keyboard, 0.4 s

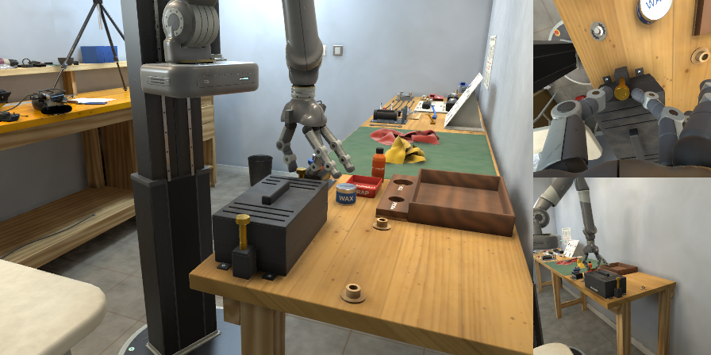R 89 307 1061, 0 100 0, 76 0 -65, 31, tips 0 -28 176, 30 123 158, 0 26 178, -30 122 159. Base. Camera 440, 0 30 95, 100 0 0

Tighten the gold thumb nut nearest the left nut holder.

> f1 x4 thumb 0 4 0 middle 0 -3 0 ring 0 -1 1
